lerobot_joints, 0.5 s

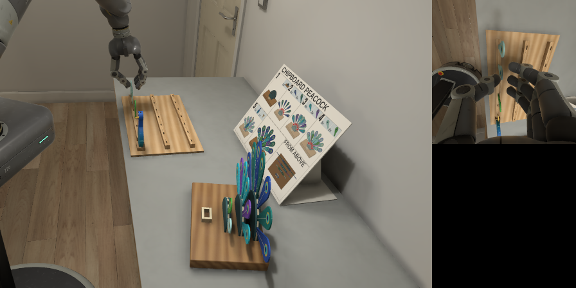R joints -86 44 0 82 -28 57 51, 145 661 115, 17 9 -98, 87 46 19, 13, tips 0 -19 175, 30 17 178, 0 17 178, -30 18 178. Torso joints 752. Base. Camera 672 -567 694, -12 84 -53, 97 21 11
{"j1.pos": -86.3, "j2.pos": 44.1, "j3.pos": 0.4, "j4.pos": 82.1, "j5.pos": -27.9, "j6.pos": 57.1, "j7.pos": 51.1, "grip.pos": 9, "thumb_x.pos": 0.0, "thumb_y.pos": -19.3, "thumb_z.pos": 175.5, "index_x.pos": 30.3, "index_y.pos": 17.3, "index_z.pos": 177.7, "middle_x.pos": 0.0, "middle_y.pos": 17.2, "middle_z.pos": 177.6, "ring_x.pos": -30.3, "ring_y.pos": 17.6, "ring_z.pos": 178.0, "t1.pos": 751.5, "forward.pos": 0.0, "left.pos": 0.0, "turn_left.pos": 0.0}

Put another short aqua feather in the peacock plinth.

{"j1.pos": -86.3, "j2.pos": 45.8, "j3.pos": 0.3, "j4.pos": 82.6, "j5.pos": -27.5, "j6.pos": 54.5, "j7.pos": 52.5, "grip.pos": 3, "thumb_x.pos": 0.0, "thumb_y.pos": -14.5, "thumb_z.pos": 175.5, "index_x.pos": 30.3, "index_y.pos": 12.4, "index_z.pos": 177.8, "middle_x.pos": 0.0, "middle_y.pos": 12.2, "middle_z.pos": 177.6, "ring_x.pos": -30.3, "ring_y.pos": 11.2, "ring_z.pos": 178.1, "t1.pos": 751.5, "forward.pos": 0.0, "left.pos": 0.0, "turn_left.pos": 0.0}
